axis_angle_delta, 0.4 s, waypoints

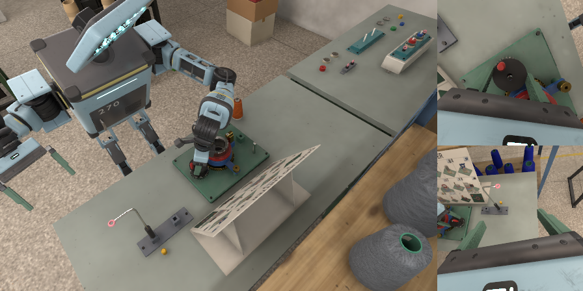R 498 -335 1177, 68 16 -71, 23 -97 0, 110. L 542 73 926, -17 -17 -97, -72 70 0, 67. Base. Camera 1043 -213 1750, -49 38 -78, 66 75 -4

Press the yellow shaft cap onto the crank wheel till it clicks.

right position: 0.4 0.0 -0.3; rotation: -0.01 0.11 0.99 0.2
left position: 0.1 0.1 0.2; rotation: 0.63 0.78 -0.01 0.4; gripper: 7.9
base: 0.0 0.0 0.0
